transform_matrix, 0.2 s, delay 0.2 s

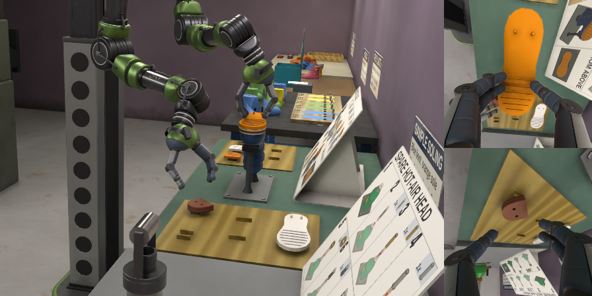R 362 -469 853, 43 -36 -83, 76 64 12, 68, tips 0 -43 145, 12 42 147, -12 42 147. L 476 -239 995, -2 2 -100, 100 2 -2, 39, tips 0 29 146, 12 -27 147, -12 -28 147. Base. Camera 655 -1739 1305, -17 95 -27, 98 19 5
right matrix: -0.491 0.756 0.433 0.362 0.676 0.644 -0.359 -0.469 -0.550 0.116 -0.827 0.853; gripper: 0.068; thumb: 0.000 -0.043 0.145; index: 0.012 0.042 0.147; middle: -0.012 0.042 0.147
left matrix: -0.016 1.000 -0.016 0.476 1.000 0.016 0.018 -0.239 0.018 -0.015 -1.000 0.995; gripper: 0.039; thumb: 0.000 0.029 0.146; index: 0.012 -0.027 0.147; middle: -0.012 -0.028 0.147
base: 0.000 0.000 0.000

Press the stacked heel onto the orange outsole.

right matrix: -0.541 0.752 0.376 0.365 0.688 0.653 -0.317 -0.471 -0.484 0.087 -0.871 0.846; gripper: 0.066; thumb: 0.000 -0.042 0.145; index: 0.012 0.041 0.147; middle: -0.012 0.041 0.147
left matrix: -0.016 1.000 -0.007 0.474 1.000 0.016 0.005 -0.233 0.005 -0.007 -1.000 1.018; gripper: 0.058; thumb: 0.000 0.041 0.146; index: 0.012 -0.040 0.147; middle: -0.012 -0.039 0.147
